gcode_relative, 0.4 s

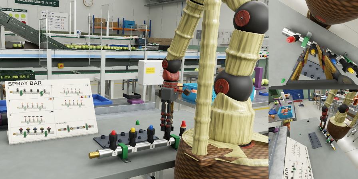R 344 26 960, -1 0 -100, -51 86 0, 32. Base. Camera -600 763 1337, 85 -50 -18, -50 -87 4

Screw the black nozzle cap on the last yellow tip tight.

G91 G1 X-1.1 Y-0.6 Z-0.5 A-0.3 B-0.1 C-46.6 S0.0
